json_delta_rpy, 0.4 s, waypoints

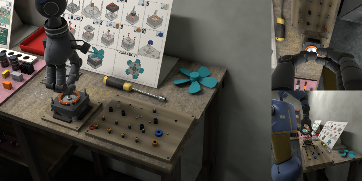R 623 -22 105, -1 0 -100, -43 -90 1, 0, tips 0 -10 158, 15 8 160, -15 6 160. Camera 787 -917 766, 2 79 -62, 99 -9 -7

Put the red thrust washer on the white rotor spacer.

{"arm": {"position": {"x": 3.8, "y": -5.6, "z": 2.2}, "rotation": {"roll": 0.1, "pitch": 0.1, "yaw": -1.0}, "thumb": {"thumb_x": 0.0, "thumb_y": 0.8, "thumb_z": -1.0}, "index": {"index_x": 0.0, "index_y": -0.8, "index_z": -1.0}, "middle": {"middle_x": 0.0, "middle_y": -1.4, "middle_z": -0.5}}}
